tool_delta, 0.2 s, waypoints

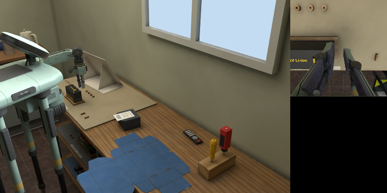R -466 828 1829, 0 100 0, 57 0 -82, 19. Base. Camera 980, -1 45 89, 100 3 0

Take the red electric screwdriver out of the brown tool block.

R528554482500500500505 B500500500
